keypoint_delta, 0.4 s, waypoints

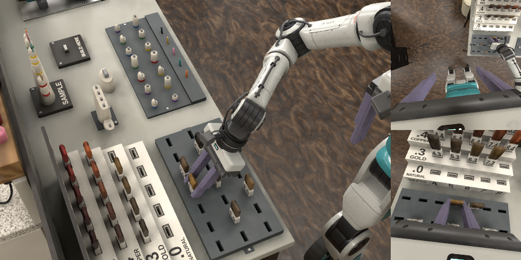R 8 1169 676, -46 86 -20, -40 0 92, 33. L 305 693 437, 0 100 0, -56 0 83, 128. Camera 1991, 1 81 59, 100 -1 0

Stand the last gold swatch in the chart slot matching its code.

R495466498497501509505501491 L500500500
